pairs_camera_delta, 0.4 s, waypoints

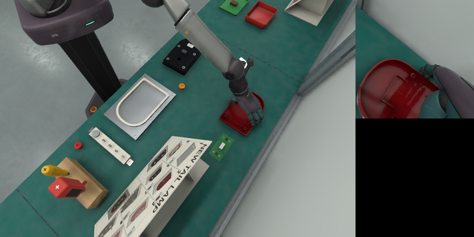R 289 -35 815, 0 39 92, 79 57 -24, 96, tips 16 -25 116, 21 117 117, 4 117 119, -13 117 116, -28 107 100. Base. Camera 753, 0 -39 -92

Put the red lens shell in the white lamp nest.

position x=+0 y=-4 z=-7 rotation rx=+0.2 ry=+2.2 rz=+5.0 thumb thumb_x=-2 thumb_y=+17 thumb_z=+6 index index_x=+0 index_y=-16 index_z=+6 middle middle_x=+0 middle_y=-12 middle_z=+3 ring ring_x=+1 ring_y=-3 ring_z=+1 little little_x=+0 little_y=+0 little_z=+0 | base forward=+0 left=+0 turn_left=+0.0
